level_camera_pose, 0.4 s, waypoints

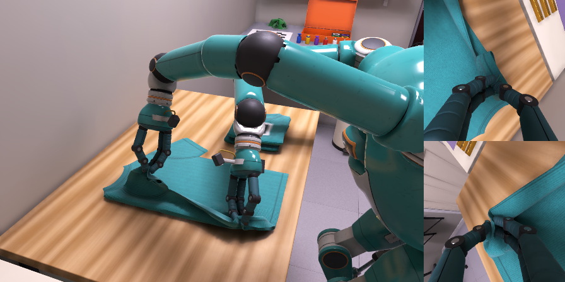R 78 531 585, -8 74 -67, -44 58 69, 1, tips 0 -12 146, 12 5 147, -12 6 147. L -141 482 705, -16 88 -45, -78 -39 -49, 0, tips 0 6 146, 12 -5 147, -12 -6 147. Base. Camera 572, 1 50 86, 100 -2 0
R520633396492574433456558569001t500500500i500500500m500500500 L465620426484588455422461451000t500500500i500500500m500500500 B500500500

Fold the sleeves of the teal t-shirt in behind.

R520633397492572431456559567000t500516493i500488495m500488495 L465622428484587454422460452000t500469479i500525486m500525486
